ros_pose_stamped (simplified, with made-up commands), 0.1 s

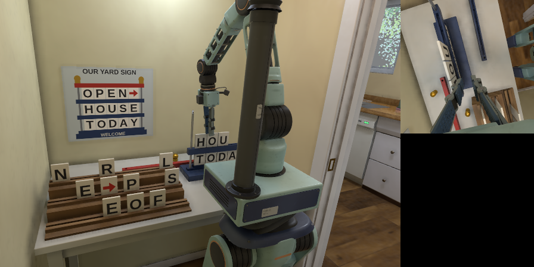R 433 -9 241, 0 -11 -99, -100 -1 0, 24. Base. Camera -571 482 572, 87 -39 -30, -39 -92 6
pose: {position: {x: 0.4332, y: -0.0094, z: 0.2407}, orientation: {x: 0.709, y: -0.703, z: 0.041, w: 0.039}}
gripper: {position: 0.0241}
base: {forward: 0.0000, left: 0.0000, turn_left: 0.000}

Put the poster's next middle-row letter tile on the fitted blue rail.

pose: {position: {x: 0.4059, y: 0.0447, z: 0.2207}, orientation: {x: 0.709, y: -0.703, z: 0.037, w: 0.039}}
base: {forward: -0.0001, left: 0.0002, turn_left: 0.000}
